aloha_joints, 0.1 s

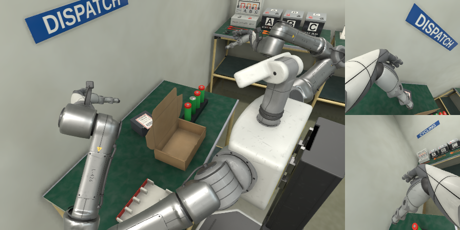R joints -49 86 95 144 -122 84 -43, 407 -445 494, 93 12 -34, 18 -98 13, 104, tips 9 -10 133, 25 112 135, 7 113 135, -11 113 131. L joints 39 66 9 134 82 -73 101, 551 238 500, 17 -89 -43, -98 -21 4, 104, tips 9 10 133, 25 -112 135, 7 -113 135, -11 -113 131. Torso joints 721. Base. Camera -35 573 939, 48 -59 -65, -79 -61 -3
[0.687, 1.157, 0.159, 2.345, 1.428, -1.277, 1.769, 1.00, 0.009, 0.010, 0.133, 0.025, -0.112, 0.135, 0.007, -0.113, 0.135, -0.011, -0.113, 0.131, -0.862, 1.505, 1.656, 2.512, -2.129, 1.468, -0.751, 1.00, 0.009, -0.010, 0.133, 0.025, 0.112, 0.135, 0.007, 0.113, 0.135, -0.011, 0.113, 0.131, 0.721, 0.000, 0.000, 0.000]

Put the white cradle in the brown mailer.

[0.694, 1.161, 0.157, 2.356, 1.425, -1.280, 1.782, 1.00, 0.009, 0.010, 0.133, 0.025, -0.112, 0.135, 0.007, -0.113, 0.135, -0.011, -0.113, 0.131, -0.861, 1.487, 1.660, 2.512, -2.124, 1.459, -0.764, 1.00, 0.009, -0.010, 0.133, 0.025, 0.112, 0.135, 0.007, 0.113, 0.135, -0.011, 0.113, 0.131, 0.721, -0.023, -0.028, 0.028]
